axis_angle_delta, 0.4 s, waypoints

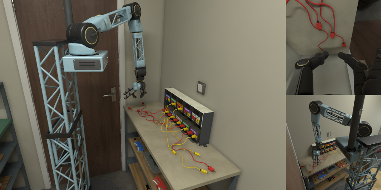R 416 472 165, -3 37 -93, -100 -9 0, 29, tips 0 -28 176, 30 125 157, 0 25 178, -30 125 157. Base. Camera 285 -1076 737, 11 94 -34, 99 -11 2

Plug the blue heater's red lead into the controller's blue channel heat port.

position: -6.3 6.1 -7.0; rotation: 0.00 0.00 1.00 27.9; gripper: 3.0; thumb: 0.0 0.0 0.0; index: 0.0 0.0 0.0; middle: 0.0 0.0 0.0; ring: 0.0 0.0 0.0
base: 0.0 0.0 0.0
